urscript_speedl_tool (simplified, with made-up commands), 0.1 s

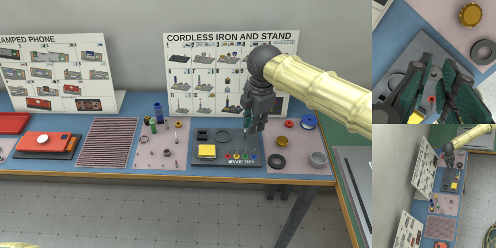R 162 654 573, -1 100 1, 35 1 -94, 17. Camera 755, -5 74 67, 100 7 0

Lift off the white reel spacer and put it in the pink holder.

speedl(in_tool([0.151, 0.162, 0.069, 0.03, 0.00, 0.37]), a=5)
rq_move(255)
